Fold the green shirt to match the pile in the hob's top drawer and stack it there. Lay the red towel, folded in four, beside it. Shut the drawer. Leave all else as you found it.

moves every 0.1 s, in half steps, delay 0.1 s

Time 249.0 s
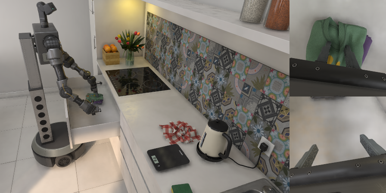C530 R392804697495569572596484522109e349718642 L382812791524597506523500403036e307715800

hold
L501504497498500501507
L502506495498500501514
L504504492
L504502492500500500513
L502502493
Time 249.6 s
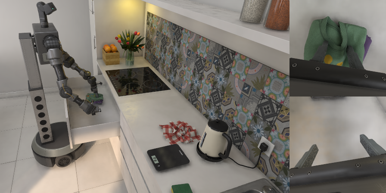C530 R391804697495569572596484522109e349718642 L383813790524597505523500403050e308715799

L502502493500500500507
L502502493
L502502493500500500507
L502500493
L502500493500500500508
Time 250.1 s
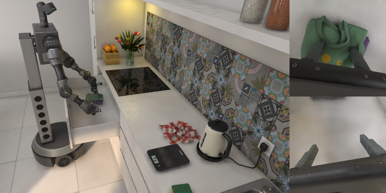C530 R391804697495569572596484522109e349718642 L383813788524597505523500403071e309714798

L502500493
L502502493500500500507
L502500493
L502500493500500500507
L502500493
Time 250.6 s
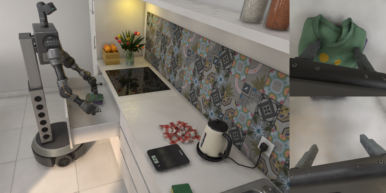C530 R391804697495569572596484522109e349718642 L384813787523597506523500403085e309714797

L502502493
hold
hold
hold
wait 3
L500486500
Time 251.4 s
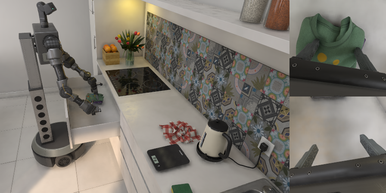C530 R391804697495569572596484522109e349718642 L384813785523597506523500403092e310714796

L497472499
L496456500
L493446498498502501508
L487440499497502503500
L480440497496500508500
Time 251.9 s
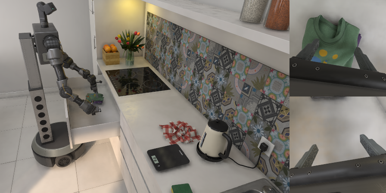C530 R391804697495569572596484522109e349718642 L383804785523597505522499403095e304716799

L466448495498500511500
L457454494499500513500
L447462494498500511500
L445466495498500511500
L445474495498500511500
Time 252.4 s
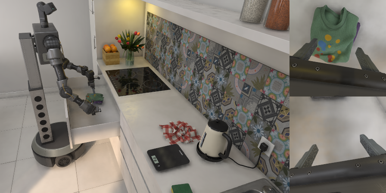C530 R392804697495569572596484522109e349718642 L373792784515599503522499403100e294720799

L450480493497500510500
L459486494498500507500
L471490496500500504500
L482496498
hold
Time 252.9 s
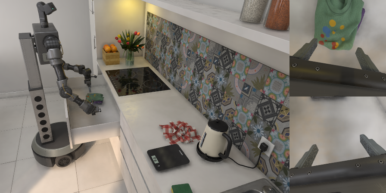C530 R391804697495569572596484522109e349718642 L363788783509600502522499403100e285723794

L497500499501500502500
hold
L502500499
hold
hold
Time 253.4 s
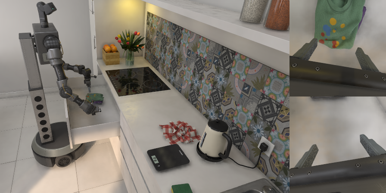C530 R391804697495569572596484522109e349718642 L363788782508600502522500403100e284723794

L496506501500500500470
L492512501
L486520503
L482526504499498498500
L483530506
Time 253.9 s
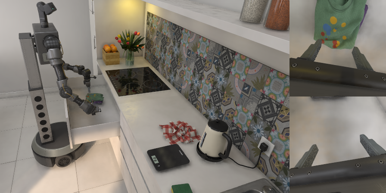C530 R391804697495569572596484522109e349718642 L361791783508600502522500403073e284723795

L482530504
L486530503
L486530503
L491532503501500497500
L494532500
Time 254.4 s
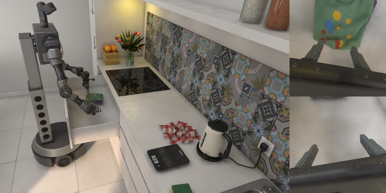C530 R391804697495569572596484522109e349718642 L358798784509600502523500403070e281723799

L494534500
L497532499
L498532501
L499534498
L497534499
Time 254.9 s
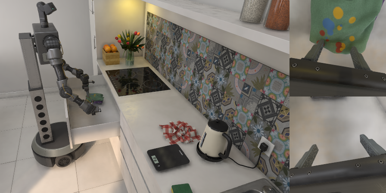C530 R391804697495569572596484522109e349718642 L357807784510599502523500403070e283722801

L497532499
L493526498
L488520496e500500506
L483514495e494500507
L487508499
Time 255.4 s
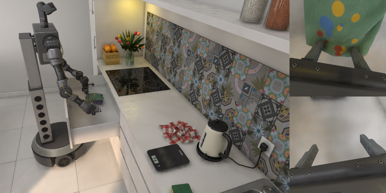C530 R392804697495569572596484522109e349718642 L355813783510599502523500403070e285722801

L490504497
hold
hold
L500500500
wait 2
L500490500
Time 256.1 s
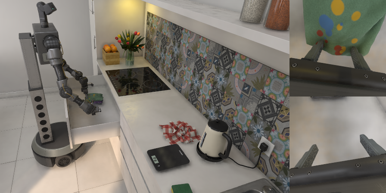C530 R391804697495569572596484522109e349718642 L354814783510599502523500403070e283722802

L500476500
L500460500
L501452502
L504448505
L509450507501502497492
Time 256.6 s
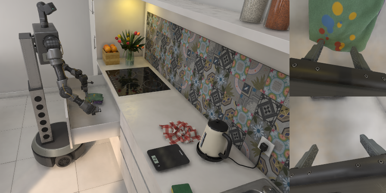C530 R391804697495569572596484522109e349718642 L354806783510599502523500403070e280722802

L524460508502500495500
L541472513504500492500
L554482514502500493500
L555490516502500493500
L557492515502500493500
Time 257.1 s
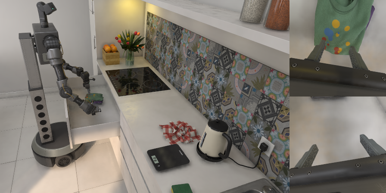C530 R391804697495569572596484522109e349718642 L362798786515599504523500403062e282722802

L554494514502500493500
L556496513502500493500
L554500514502500493500
L554506514
L552512513500500496500
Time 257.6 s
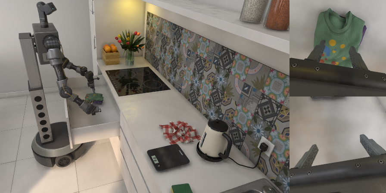C530 R391804697495569572596484522109e349718642 L375797789520598505523500403062e292720803

L551518511500500496500
L545526511
L533536507501500497500
L519544506
L507548502499500498500
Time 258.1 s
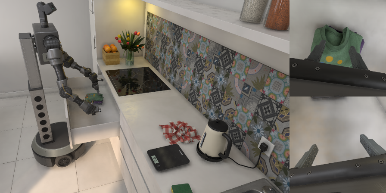C530 R392804697495569572596484522109e349718642 L386804792523597506523500403062e305715802

L503542503499500498500
L500536500
L500526500500500500507
L499514498
L499506498500500500510
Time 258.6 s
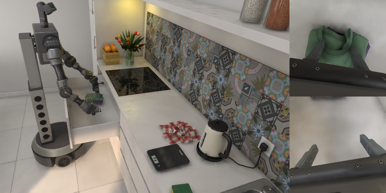C530 R391804697495569572596484522109e349718642 L387813792523597505523500403069e313712798

L499502498
L501502497500500500508
hold
L501500497500500500507
hold
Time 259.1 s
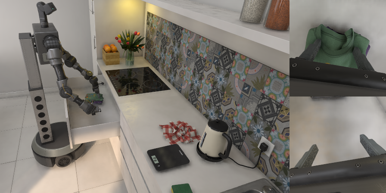C530 R391804697495569572596484522109e349718642 L387813791523597505523500403090e314712797

L499500498500500500507
L501500497
hold
hold
hold
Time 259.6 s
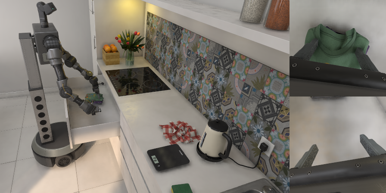C530 R392804697495569572596484522109e349718642 L387813791523597505523500403098e314712796

L499486498
L497468499
L492450496e450520533
L486438497e447520535
L478434491499500503500e448518526
L468436488498500507500
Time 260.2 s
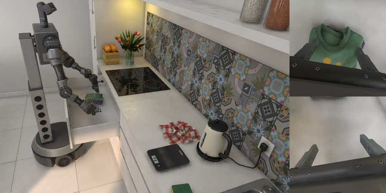C530 R391804697495569572596484522109e349718642 L386805790523597505523500403098e306715801

L458444486498500511500
L451450484498500511500
L444456482498500511500
L439462480498500511500
L441470479498500511500
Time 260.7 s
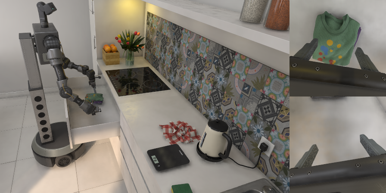C530 R392804697495569572596484522109e349718642 L376791787516599504523500403098e294720801

L446478480497500510500
L456486484498500507500
L466490489498500507500
L481494494
hold
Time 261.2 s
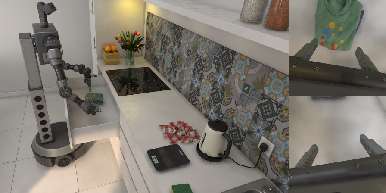C530 R391804697495569572596484522109e349718642 L364786783510600502523500403098e285723794

hold
hold
R500496500 L501496502
R498484501e500484500 L500484500e500484504
R500468500e500466500 L500468500e500466504
R500450500e499452498 L500452500e499452503
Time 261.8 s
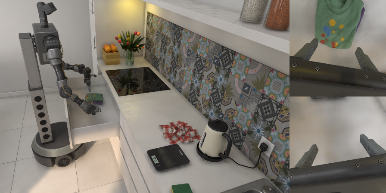C530 R391803697495569572596484522109e348717642 L363785782508600502523500403098e284723792

R500440500e492452495 L500442500e498452494
R498442501e492454495 L500442500e498454494
R498452501e497454499 L500450500e498454501
R500454500e500454500 L498454501e499454503
R502454499e503454501 L500456500500500500500e499454503
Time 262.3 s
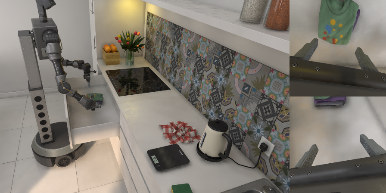C530 R391791697495569572596484522109e347706641 L363772782509600502523500403098e284711792

R500454500e500454500 L500454500e498454501
R500460500e506454504 L500460500e500454506
R500472500e511458507 L500472500e502458510
hold
hold
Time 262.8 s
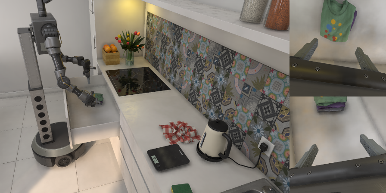C530 R391781697495569572596484522109e348695642 L363762782509600502523500403098e284700793

hold
hold
hold
R496496501493502498460 L500490500501498497460
R497490503485504495460 L500482500500498496460
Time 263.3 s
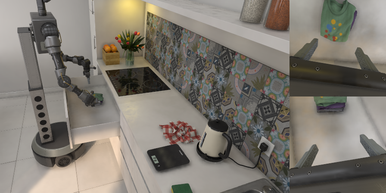C530 R391781697495569572596484522109e349694642 L363762782509600502523500403098e284699793

R493482505476506492460 L501470502502498495460
R495476504469510490460 L500464500502498493460
R493472505467512491460 L502460499504496492460
R493470505467512491465 L503460501501496491468
R493468505467510491500 L505460502504496492500
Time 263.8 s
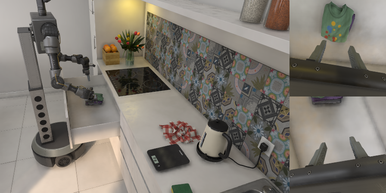C530 R390776698503582556597483520052e334696640 L363755782514599504525500403057e282700792

R495468504464510490500 L504460500504498492500
R494464502464512490500 L503460501504496492500
R492462503466512489500 L503462501501496491500
R492460503467512491500 L503462503501496491500
R493458505471514491500 L505460502503496490500
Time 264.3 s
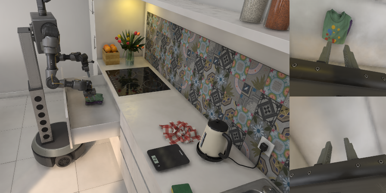C530 R389768699514594530597480516032e324697642 L364745783520598506528500404032e279700790

R495454508485522495500 L506458504503496490500
R496452512499528496500e461506527 L506460504503496490500
R498450518509534497500e455506540 L505460502503496490500
R499446522512534498500e457506546 L505460502505496490500
R503442520512536498500e464504547 L506460504503496490500
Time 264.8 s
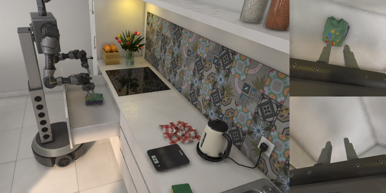C530 R388757701522596517597477499032e316698648 L365736783528596509531500405032e278700791

R508440523510536498500e469504550 L507462508503496490500
R509440524510536498500e477504547 L510462509502494493500
R512438527511536496500e488502536 L511462513504494492500
R514438527511534496500e502504518 L514464516502494495500
R515440529511534496500 L515468518502494495500
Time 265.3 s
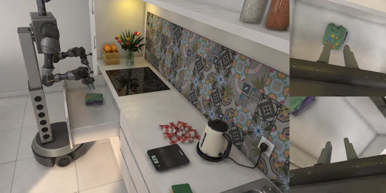C530 R389742707530594518592477468032e309699659 L367726785534593513535500406032e279700792

R517442530510536498500 L518470519502494495500
R519444529510536498500 L518472521502496495500
R521446535513534500500 L520472525502496495500
R522450537515532501500 L520474527502496495500e520498497
R529452545518532502500 L519476527502496495500
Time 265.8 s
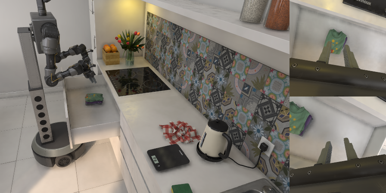C530 R393728714537591517578480441032e316700660 L371719790538591516539500408032e282700792

R538452550518532502500 L519476527502496495500
R546452555518532502500 L520478527502496495500
R551456558518532502500 L523478528502496495500
R552460560516530503500 L522482526501496497500
R550464554514528503500 L519482523501496497500
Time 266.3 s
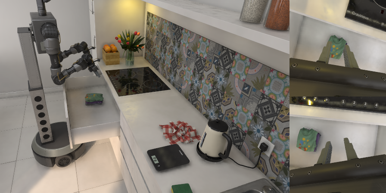C530 R403717726540589520559492420032e327701672 L376713797541589519542500409032e287699793

R540472545511522502500 L515486518501496497500
R529478532509516501500 L509490514
R515488518
hold
hold
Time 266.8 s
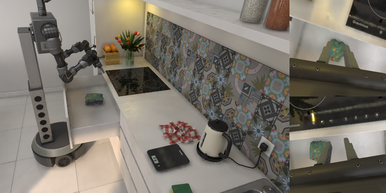C530 R412710736542588520544500410032e340699679 L380710801542589520544500410032e290698794

R500500500
hold
B499500497
B495500490
B488500478
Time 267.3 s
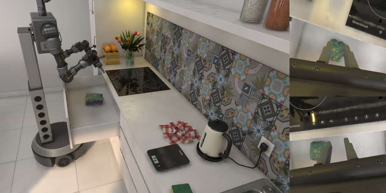C530 R412711735542588520544500410032e340699679 L380711800542588520544500410032e290698794

R498498494 B482501465
L496496495 B476501453
L498496494 B471501444
B466502437
B463502428
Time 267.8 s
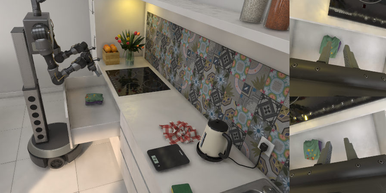C530 R402711711545588514530500405032e325699668 L380710780545588514530500405032e291698788

R497500499500502500500 L500500500 B460503423
B458503421
B456503417
R498498501 B457503418
B458503419
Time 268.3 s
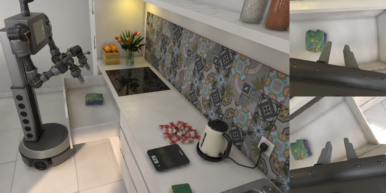C530 R374711670547588501502500400032e289699650 L373710742547588501502500400032e290698776

B460503423
L501500502 B463503429
B466502436
B470502446
L501500502 B476501455
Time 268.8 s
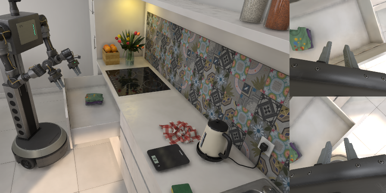C530 R340710641546588489476500403032e251699644 L357710712545588489476500403032e286698765

R503500503 L503502503 B482501464
L503502503 B488501478
R507502502 L505502502500500500500 B494501489
R505502502500498500500 L503502503 B498501493
B500501487
